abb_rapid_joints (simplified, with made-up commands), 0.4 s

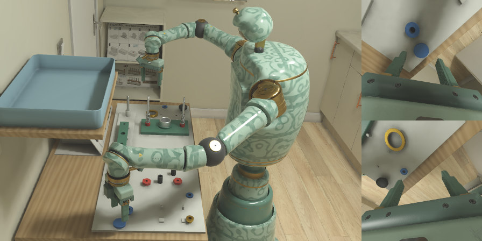R joints 107 60 -104 99 -118 103 -53, 480 -346 143, -1 -1 -100, 86 -51 0, 84. L joints 72 45 -45 46 99 -118 -117, 565 507 72, -1 0 -100, -51 86 0, 66. Torso joints 348. Base. Camera 474 1469 964, -7 -86 -50, -100 5 7
T_ROB_R: MoveAbsJ [107.4,60.3,-104.0,99.3,-117.5,103.1,-53.5], v10, fine, tool0;
T_ROB_R: g_MoveTo 84.1;
T_ROB_L: MoveAbsJ [71.6,44.7,-45.4,45.9,99.1,-118.4,-116.8], v10, fine, tool0;
T_ROB_L: g_MoveTo 65.5;
Set_torso [347.9];
Set_base [0.0,0.0,0.0];

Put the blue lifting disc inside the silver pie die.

T_ROB_L: MoveAbsJ [70.2,43.7,-45.4,44.2,96.7,-114.8,-119.6], v30, fine, tool0;
